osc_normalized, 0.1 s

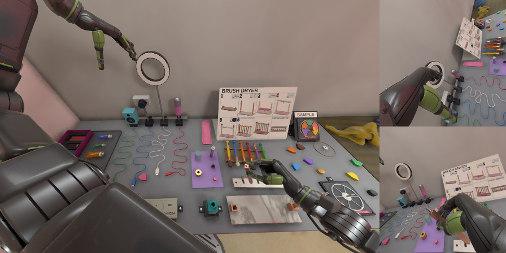R 373 -51 201, -12 85 -51, 95 26 20, 8, tips 15 35 124, 23 58 125, 6 58 125, -10 40 63, -21 38 54. L 378 487 474, 0 0 -100, -96 29 0, 96, tips 15 12 123, 21 -106 124, 4 -106 125, -13 -107 122, -28 -104 102. Base. Head 29 46. Camera 91 41 638, 60 34 -72, 49 -87 0

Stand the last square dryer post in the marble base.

[-0.129, -0.005, 0.012, 0.061, 0.014, 0.093, 1.00, 0.000, 0.000, 0.000, 0.000, 0.000, 0.000, 0.000, 0.000, 0.000, 0.000, 0.000, 0.000, 0.000, 0.000, 0.000, 0.000, 0.000, 0.000, 0.000, 0.000, 0.000, -1.00, 0.000, 0.000, 0.000, 0.000, 0.000, 0.000, 0.000, 0.000, 0.000, 0.000, 0.000, 0.000, 0.000, 0.000, 0.000, 0.000, 0.000, 0.000, 0.000, 0.000]
